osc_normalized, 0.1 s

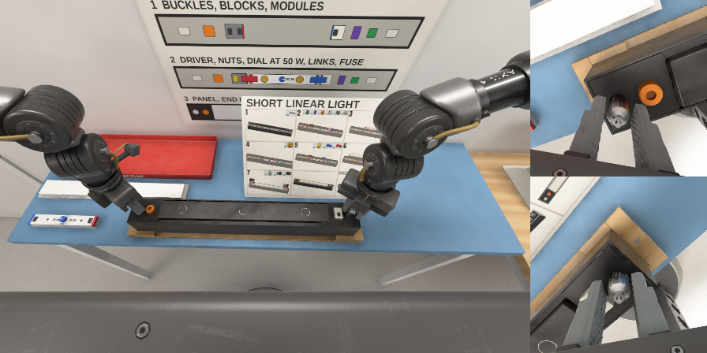R 364 -222 961, 0 0 -100, -56 -83 0, 26. L 377 333 961, 0 0 -100, -60 -80 0, 26. Base. Head 0 57. Camera 120 0 1500, 54 0 -84, 0 -100 0

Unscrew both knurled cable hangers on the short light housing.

[0.000, 0.000, 0.000, 0.001, 0.000, -0.304, 0.53, 0.003, -0.002, -0.004, -0.001, 0.000, -0.327, 0.53, 0.000, 0.000, 0.000, 0.000, 0.000]
